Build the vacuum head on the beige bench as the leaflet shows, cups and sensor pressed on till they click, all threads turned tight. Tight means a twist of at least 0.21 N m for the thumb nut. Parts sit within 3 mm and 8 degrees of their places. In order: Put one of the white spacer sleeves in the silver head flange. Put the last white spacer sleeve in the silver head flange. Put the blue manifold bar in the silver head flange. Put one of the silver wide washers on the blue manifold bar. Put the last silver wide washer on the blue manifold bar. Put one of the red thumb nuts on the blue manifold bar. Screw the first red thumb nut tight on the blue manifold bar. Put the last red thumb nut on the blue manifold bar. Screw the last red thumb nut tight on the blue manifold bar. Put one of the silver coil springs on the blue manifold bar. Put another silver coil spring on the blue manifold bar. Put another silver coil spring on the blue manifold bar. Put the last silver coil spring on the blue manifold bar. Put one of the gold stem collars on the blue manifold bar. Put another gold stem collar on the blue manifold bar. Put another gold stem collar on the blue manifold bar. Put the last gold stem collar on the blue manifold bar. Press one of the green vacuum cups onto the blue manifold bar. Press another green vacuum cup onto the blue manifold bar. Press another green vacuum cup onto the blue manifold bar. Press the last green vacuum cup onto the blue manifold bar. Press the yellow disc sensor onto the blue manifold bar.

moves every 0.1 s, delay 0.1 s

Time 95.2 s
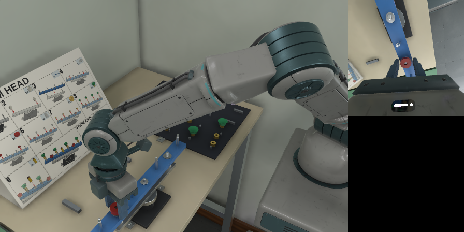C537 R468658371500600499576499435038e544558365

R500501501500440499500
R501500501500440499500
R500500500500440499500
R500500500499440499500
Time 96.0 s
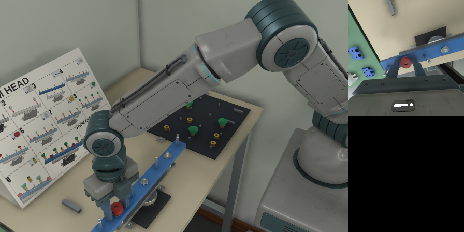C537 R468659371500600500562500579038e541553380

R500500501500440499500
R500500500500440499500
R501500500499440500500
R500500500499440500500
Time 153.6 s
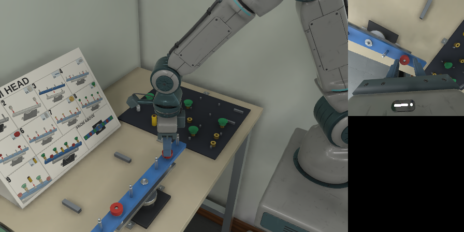C537 R496653420500600500500500600038e558534410

R498491551500510500488
R498504555500511500500
R498510555500511500500
R499515554500511500500
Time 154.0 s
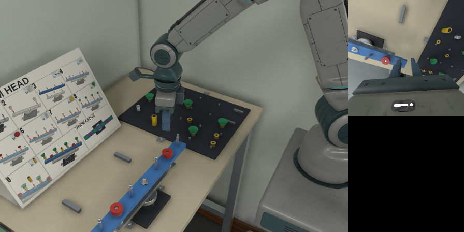C537 R495648439499600500513500599026e559534417

R499518553500511500500
R499519553500511500500
R498519552500511500500
R499519552500511500500
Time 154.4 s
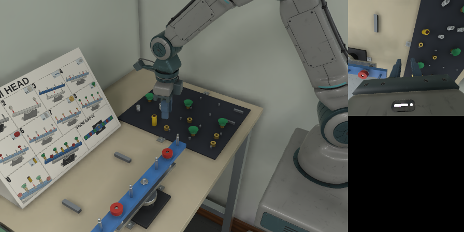C537 R494655460500600500528500596026e551540426

R499519552500511500500e481522525
R499519552500511501500
R498519550500511501500
R499520544500509500500
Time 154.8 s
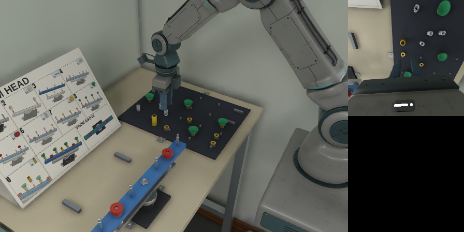C537 R493662481500600499543501590026e544548437

R499520535501506500500
R499517520501503500500
R500512509
R500507502
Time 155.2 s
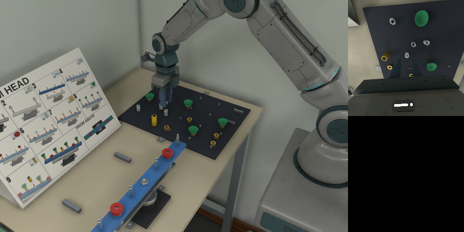C537 R493670496500600499551501586026e539557446

hold
hold
hold
hold
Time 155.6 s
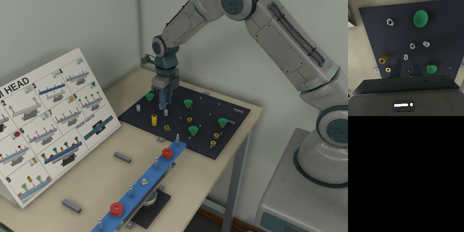C537 R493672496500600500551501586026e538558446

R500504500
R500509500
R500514500500501501500
R500516500
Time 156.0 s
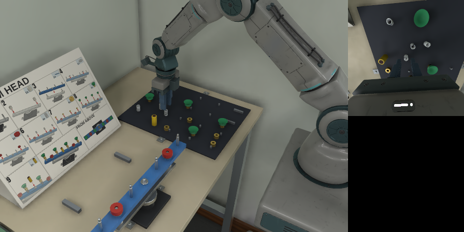C537 R493674496500600500551501586026e538559447

R501515500
R501512500
R500507500
hold
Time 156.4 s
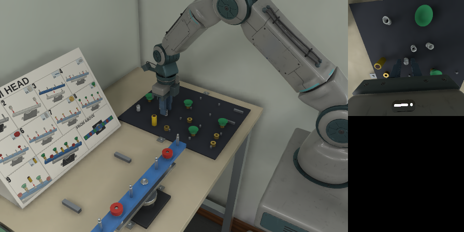C537 R493680496499600500552501585026e536561449

R500501500
R500500501500500500474
hold
hold
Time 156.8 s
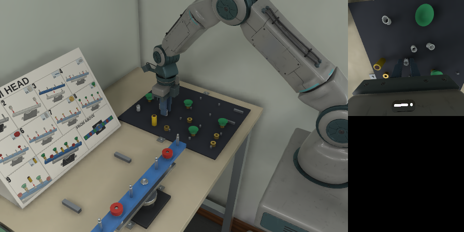C537 R493680496499600500552501585012e536562449

R501500500
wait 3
R499491497
R498481492
R494472478
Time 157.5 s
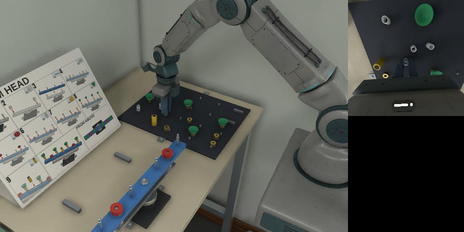C537 R493679496499600500552501585012e536561449

R491471463
R487474451
R487480447
R487484446
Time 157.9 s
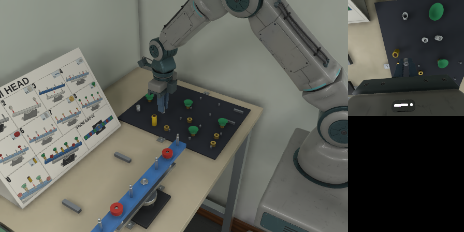C537 R490668483498600500552501585012e539553439

R487486446
R486486445
R486486445
R487486445e504491467
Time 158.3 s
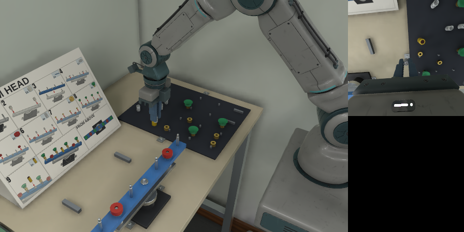C537 R484662461499600500552501586012e541547426

R487486445
R486486445
R486486445
R486486445
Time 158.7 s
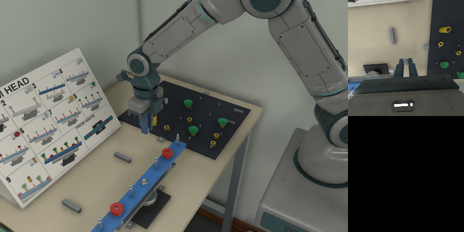C537 R479657439499600499552501585012e543544413

R486486445
R487486445
R487486445
R487486445
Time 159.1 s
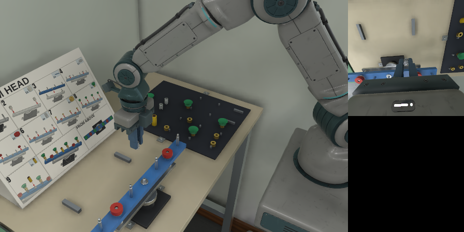C537 R474651417499600499552501586012e545543403

R486487445
R486487445
R486486445
R487486445500500500500
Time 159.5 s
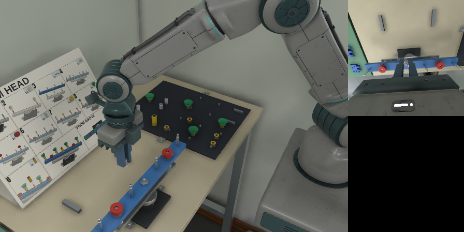C537 R469646395499600499552501586012e545544394

R487487445
R487489445
R487492448
R489501457
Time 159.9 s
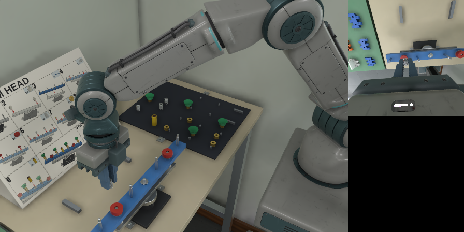C537 R464640373500600499552501585012e544548386

R492511469e492516481
R496516484e494512487
R499514494e496507494
R500508500e498502500
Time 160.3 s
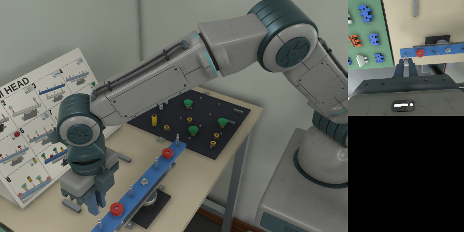C537 R461643359500600499552501586012e540554378

hold
hold
hold
hold
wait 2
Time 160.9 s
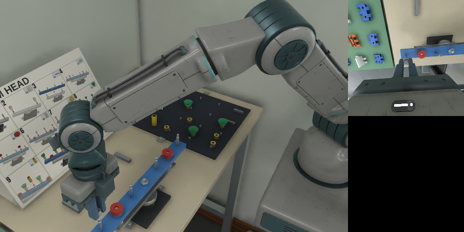C537 R460645359499600499552501586012e540554378

hold
R500502501
R500504500
R500506500
R500506500
R500506500
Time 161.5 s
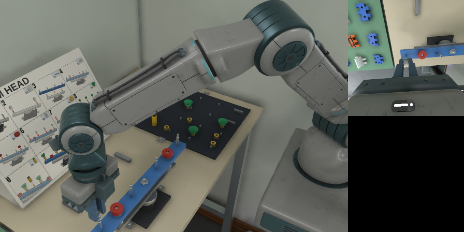C537 R460647359499600499552501586012e539555378

R500505500
R500505500
R500505500
R500505501
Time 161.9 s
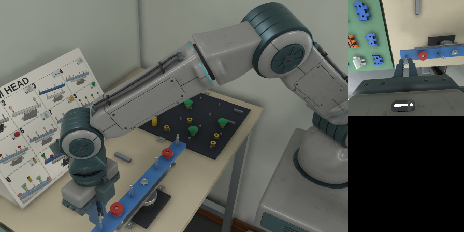C537 R460649359500600499552501586012e539556378

R500505500
R501506500
R500506500
R500506500
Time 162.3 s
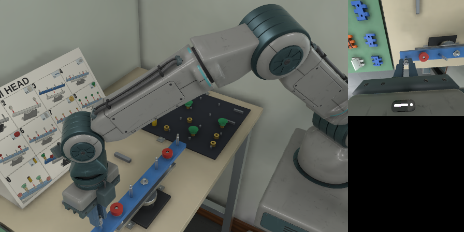C537 R460652359499600499552501586012e538556378

R500505500
R501506501
R501506501
R500506500
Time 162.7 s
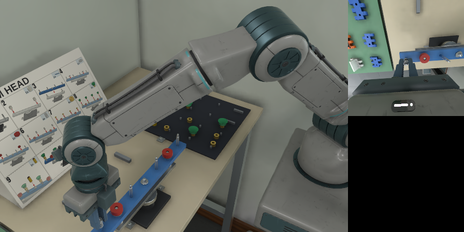C537 R460654359499600499552501586012e538557377

R500505500
R500505500
R500505500
R500505500
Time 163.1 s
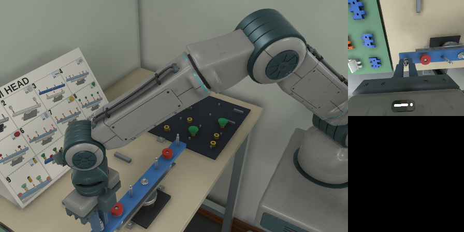C537 R460656359499600499552501586012e537558377

R500504500
hold
hold
hold
R500500500500500500510
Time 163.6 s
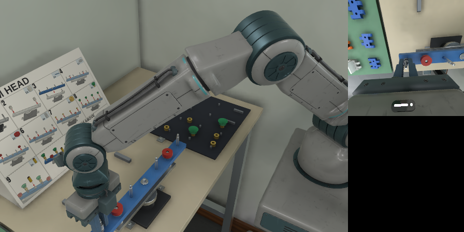C537 R460658359499600499552501585012e536559377

hold
hold
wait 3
R500489501
R500478501
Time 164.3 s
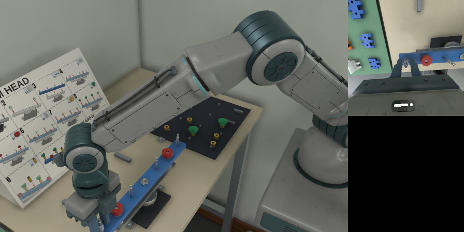C537 R460658359500600499552501586022e536559377

R500468505
R501467512
R502476529
R503489546500500500504
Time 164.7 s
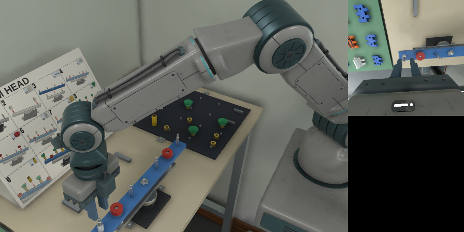C537 R460646362499600499552501586022e539554379

R504502558
R503507560
R504511560
R503511560
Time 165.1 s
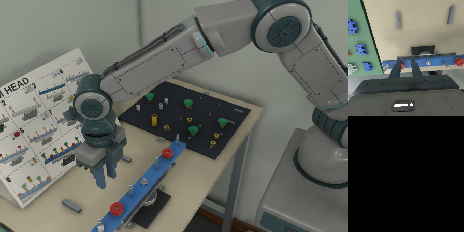C537 R462646384499600499552501586026e541549389

R503511560
R503511560e494501522
R504512560
R504512560
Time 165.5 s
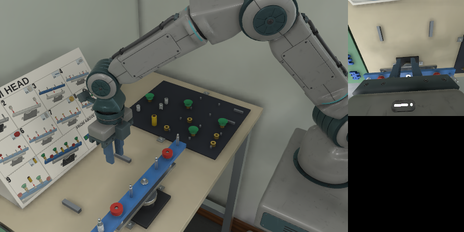C537 R462651408499600499552501586026e539549399

R504511560
R503511560
R503511559500500499500
R503511560
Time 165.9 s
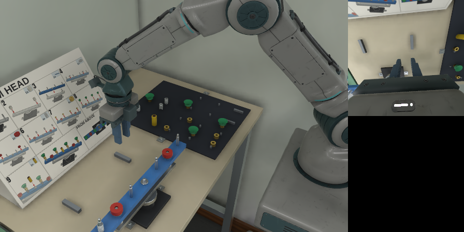C537 R464656432499600499552501586026e536550409

R504511560
R504512560
R504512559
R503512559
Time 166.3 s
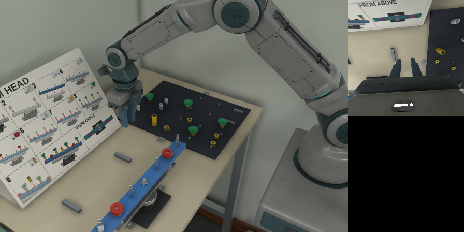C537 R465660456500600499552501586026e532555422

R503511560
R503511560
R504512559
R504512558
